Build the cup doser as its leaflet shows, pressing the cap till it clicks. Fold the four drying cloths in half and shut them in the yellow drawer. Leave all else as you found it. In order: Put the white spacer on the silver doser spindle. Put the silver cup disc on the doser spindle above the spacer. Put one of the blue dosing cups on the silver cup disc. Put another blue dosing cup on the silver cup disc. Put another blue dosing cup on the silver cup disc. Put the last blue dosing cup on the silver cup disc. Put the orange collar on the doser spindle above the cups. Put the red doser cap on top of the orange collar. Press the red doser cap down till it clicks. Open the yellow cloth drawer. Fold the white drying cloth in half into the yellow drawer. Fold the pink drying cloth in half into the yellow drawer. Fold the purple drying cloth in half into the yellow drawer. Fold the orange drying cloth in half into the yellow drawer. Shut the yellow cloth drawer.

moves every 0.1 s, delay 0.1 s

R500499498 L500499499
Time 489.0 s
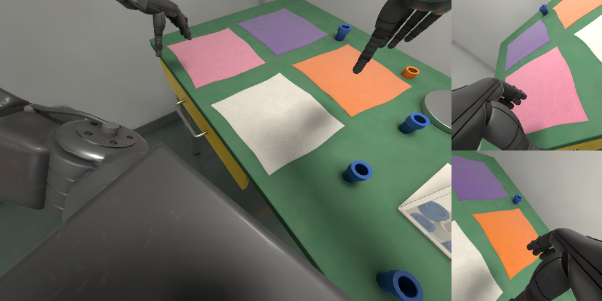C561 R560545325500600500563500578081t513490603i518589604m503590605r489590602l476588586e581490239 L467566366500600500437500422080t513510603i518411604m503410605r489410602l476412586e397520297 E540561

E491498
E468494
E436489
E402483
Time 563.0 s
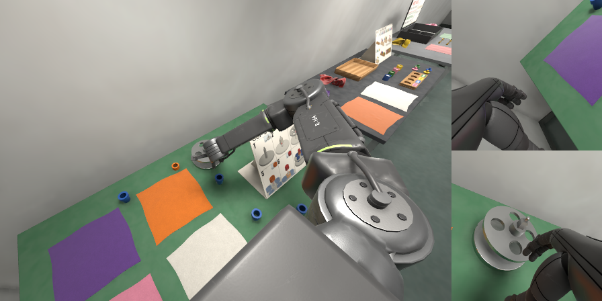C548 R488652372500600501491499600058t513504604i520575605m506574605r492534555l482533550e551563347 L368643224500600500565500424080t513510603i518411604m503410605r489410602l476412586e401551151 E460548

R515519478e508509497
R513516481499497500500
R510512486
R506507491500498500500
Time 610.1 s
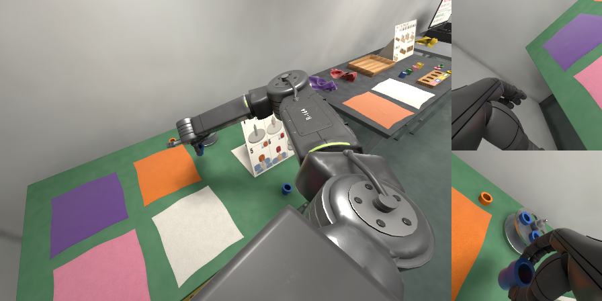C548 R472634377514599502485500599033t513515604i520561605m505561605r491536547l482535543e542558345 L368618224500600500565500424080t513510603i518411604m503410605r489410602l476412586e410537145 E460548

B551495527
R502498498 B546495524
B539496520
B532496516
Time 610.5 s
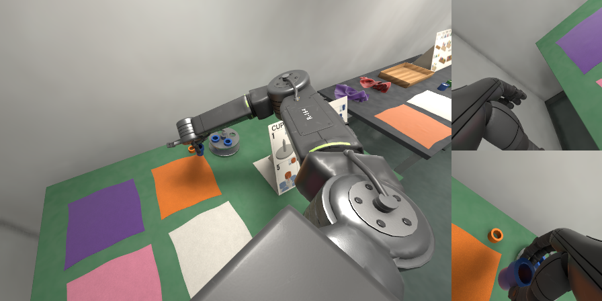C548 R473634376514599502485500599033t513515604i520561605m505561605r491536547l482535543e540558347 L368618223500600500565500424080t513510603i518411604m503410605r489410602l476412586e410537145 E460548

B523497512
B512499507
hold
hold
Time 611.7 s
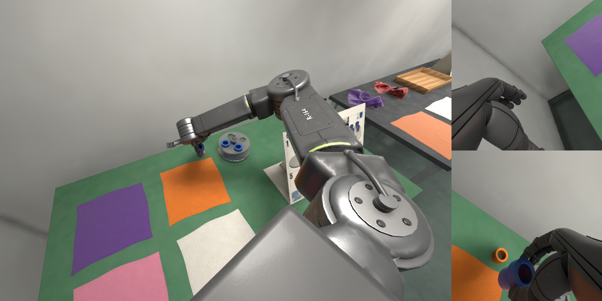C548 R473634376514599502485500599033t513515604i520561605m505561605r491536547l482535543e540558348 L368618223500600500565500424080t513510603i518411604m503410605r489410602l476412586e409537146 E460548

R507500516500509500500t502518497m500491498e495497500
R510500522500512500500e493494500
R513500525500515500500e492494500
R516500527500517500500
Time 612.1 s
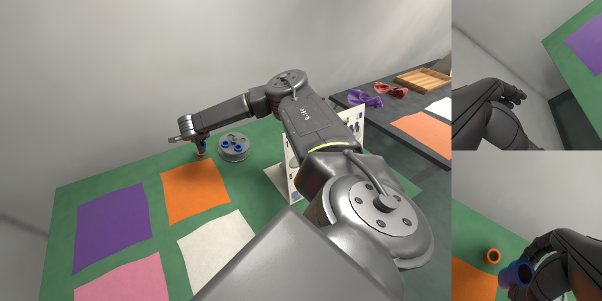C548 R475635382514599500495500600033t513515605i520561605m506561606r491536547l482535543e539558348 L368619224500600500565500424080t513510603i518411604m503410605r489410602l476412586e409538146 E460548

R518499528501518500500t502521495i499490499m500490497
R519499528501518500500t502520495i499491498m500491497
R520500527501518500500t502518495i499491498r500501499
R521500527500519500500t502520495i498490498m499490497e491501500
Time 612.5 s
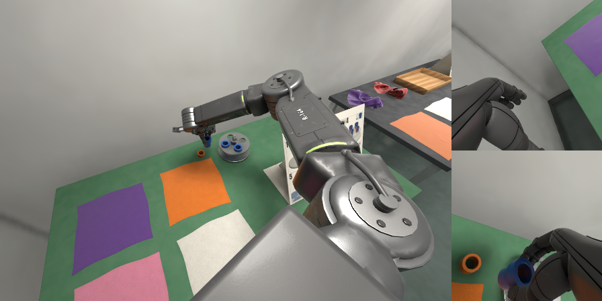C548 R480635391514599498516500599033t514515605i520561605m506561606r491536547l482535543e537558348 L368619224500600500565500424080t513510603i518411604m503410605r489410602l476412586e409537146 E460548

R523501526500519500500t501519495m499491497e490499500
R523500525501519500500t501518496i499491498e489500500
R524499524501518500500t501520495i499490498m500490497
R524500523501518500500t500518496i499491498m500491497
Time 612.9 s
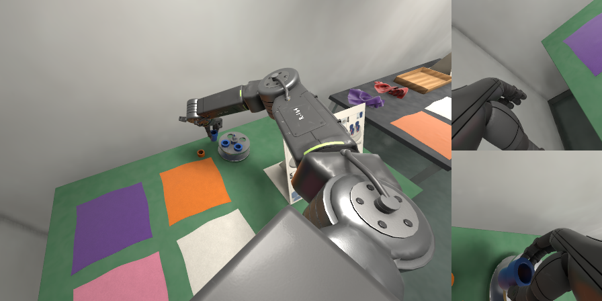C548 R487635400513599495537500593033t514515604i519561605m505561605r491536547l482535543e534557348 L368618224500600500565500424080t513510603i518411604m503410605r489410602l476412586e409537146 E460548

R526502523501517499500t500520495i499490498m500490497
R527502522502516499500t500519496m500491497
R530504520503515498500t501521495i499489498m500490497
R531506517503515498500t501524494i499488497m500488496
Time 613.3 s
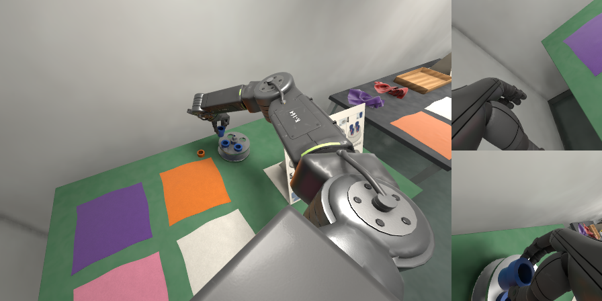C548 R494635407512599493552500585033t513515604i519561605m505561605r491536547l482535543e532560348 L368618223500600500565500424080t513510603i518411604m503410605r489410602l476412586e409537146 E460548

R528510513502511498500t501521495i499489498m500490497
R523513509502508498500t501519496i499491498m500491497
R517514505501504499500t501521495i499490498m500490497
R512513502t501518496i499491498m500491497
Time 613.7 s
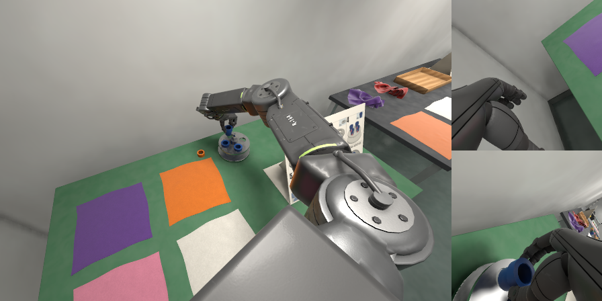C548 R504639412513599494564496577033t513515604i520561605m506561605r491536547l482535543e531563347 L368618223500600500565500424080t513510603i518411604m503410605r489410602l476412586e409537146 E460548

R507509500
hold
hold
hold
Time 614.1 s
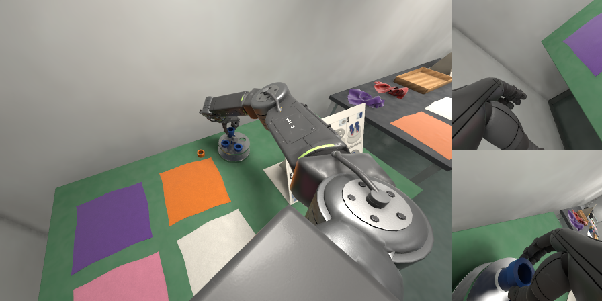C548 R506642413514599494565496576033t513515604i520561605m506561605r491536547l482535543e531565347 L368618223500600500565500424080t513510603i518411604m503410605r489410602l476412586e409537146 E460548

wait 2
R500500500
R499500500
R499501500
R500502500
R501502499
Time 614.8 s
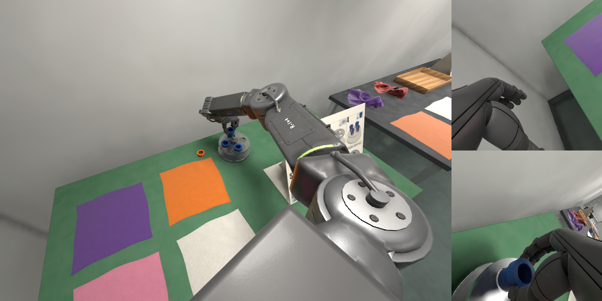C548 R505642413514599494565496576033t513515604i520561605m506561605r491536547l482535543e531566347 L368618223500600500565500424080t513510603i518411604m503410605r489410602l476412586e409537146 E460548

R502502499
R501502499
R501503499
R501504499
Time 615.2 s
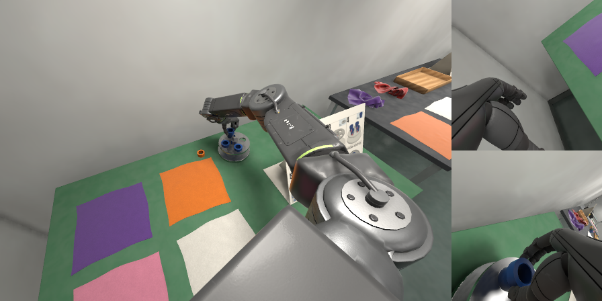C548 R506643413514599494565496576033t513515604i520561605m506561605r491536547l482535543e530566347 L368618223500600500565500424080t513510603i518411604m503410605r489410602l476412586e409537146 E460548

R501504499
R501504499
R501504499
R501505499
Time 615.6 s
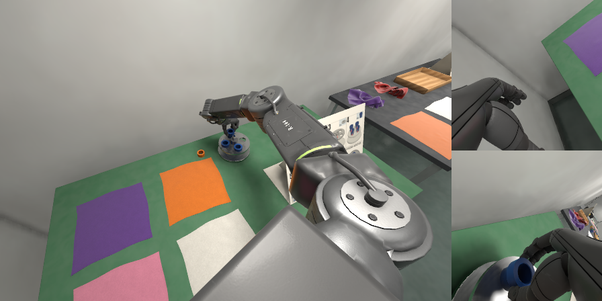C548 R506645413514599494565496576033t513515604i520561605m506561605r491536547l482535543e530567346 L368618223500600500565500424080t513510603i518411604m503410605r489410602l476412586e409537146 E460548

R501505500
R501505500
R501504499
R501504499
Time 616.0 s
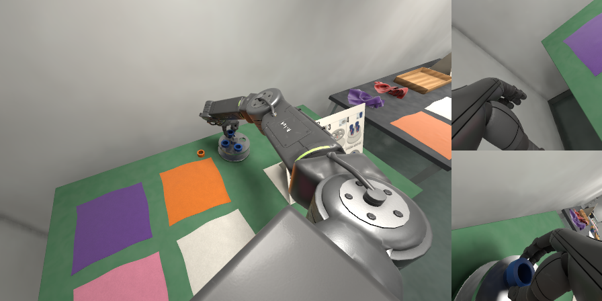C548 R506647413514599494565496576033t513515604i520561605m506561605r491536547l482535543e529569346 L368618223500600500565500424080t513510603i518411604m503410605r489410602l476412586e409537146 E460548

R501504499
R501505499
R501504499
hold
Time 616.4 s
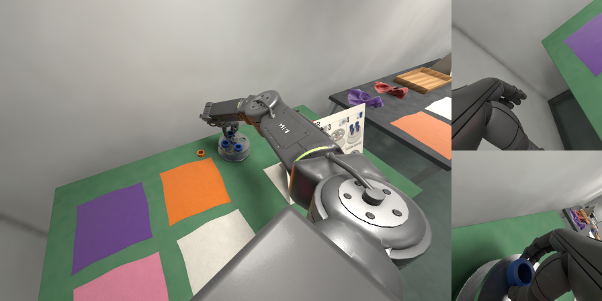C548 R506648413514599494565496576033t513515604i520561605m506561605r491536547l482535543e528570346 L368618223500600500565500424080t513510603i518411604m503410605r489410602l476412586e409537146 E460548

hold
hold
Rt501509499i499496499m500495499
Rt500499500i500499500m500499500
Ri500501500m500501500
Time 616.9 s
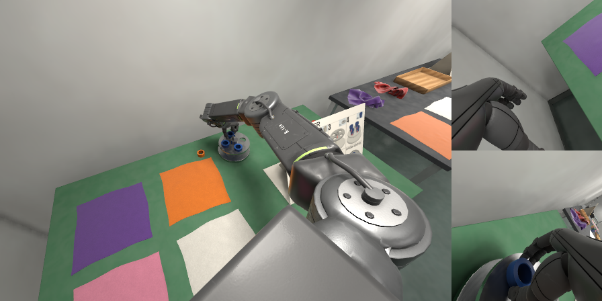C548 R506649413514599494565496576034t513514605i520561605m506561606r491536547l482535543e528571345 L368618224500600500565500424080t513510603i518411604m503410605r489410602l476412586e409537146 E460548

Rt500499500i500502500m500502500
Rt500499500i500502500m500502500
Rt500497500i500503500m500503500
Rt500493500i500507500m500507500r500499503l500499503
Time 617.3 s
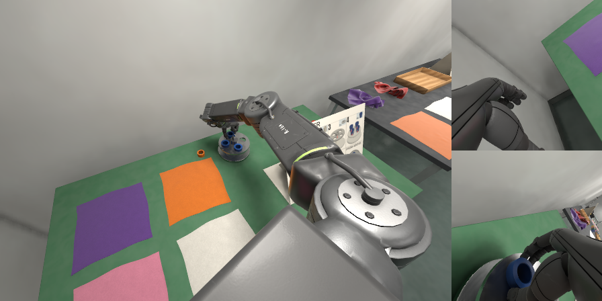C548 R506649413514599494565496576038t513513604i520563606m506563606r491536547l482535543e528571345 L368618224500600500565500424080t513510603i518411604m503410605r489410602l476412586e409537146 E460548

Rt500492500
Rr500498506l501499505
Rr500500503l500500503
Rr500501503l500500502
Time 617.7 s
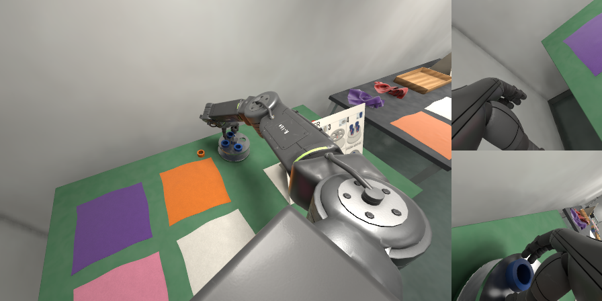C548 R506649413514599494565496576051t512506604i520570606m506570606r491535552l482533547e528571345 L368618224500600500565500424080t513510603i518411604m503410605r489410602l476412586e409537146 E460548

Rr500500502l500500501
Rt501500500l500500501
hold
Rt501501500r500499501l500500501
hold
R501498499t501497500i500504500m499504500l501500501
R501491499t500496500i500505500r500500501
R501481500t500497500
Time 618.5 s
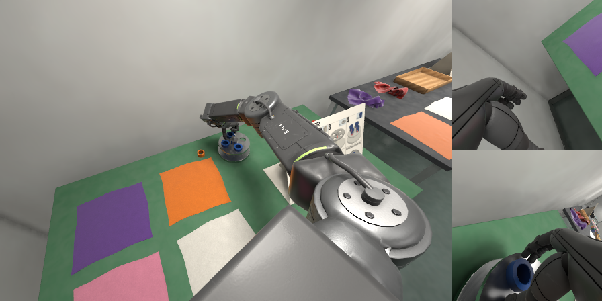C548 R506649413514599494565496576053t513505604i520571606m506571606r492534555l482534549e528570346 L368618224500600500565500424080t513510603i518411604m503410605r489410602l476412586e409537146 E460548

R501469500t499500500m500502499l500499500
R501463499t500501500
R499466497499496500500
R495474493499492500500
